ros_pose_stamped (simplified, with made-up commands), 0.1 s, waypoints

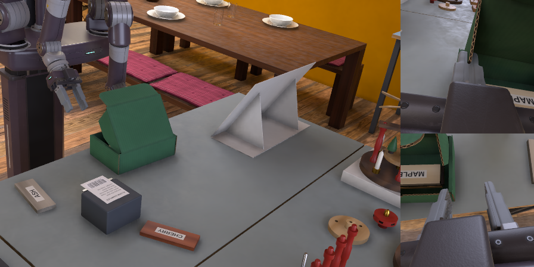R 397 -148 166, 77 -4 -63, 7 -99 15, 48. L 489 106 113, 100 1 -6, 1 -100 1, 2. Base. Camera 1636 -946 845, -59 67 -45, 70 70 12
right_pose: {position: {x: 0.3967, y: -0.1480, z: 0.1658}, orientation: {x: 0.901, y: 0.066, z: 0.425, w: 0.054}}
right_gripper: {position: 0.0482}
left_pose: {position: {x: 0.4887, y: 0.1060, z: 0.1129}, orientation: {x: 0.727, y: 0.007, z: 0.687, w: 0.002}}
left_gripper: {position: 0.0022}
base: {forward: 0.0000, left: 0.0000, turn_left: 0.000}

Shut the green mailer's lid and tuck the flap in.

right_pose: {position: {x: 0.3993, y: -0.1312, z: 0.2376}, orientation: {x: 0.905, y: 0.219, z: 0.362, w: 0.051}}
right_gripper: {position: 0.0559}
left_pose: {position: {x: 0.4885, y: 0.1063, z: 0.1130}, orientation: {x: 0.729, y: 0.007, z: 0.684, w: 0.000}}
left_gripper: {position: 0.0004}
base: {forward: -0.0007, left: -0.0003, turn_left: 0.000}
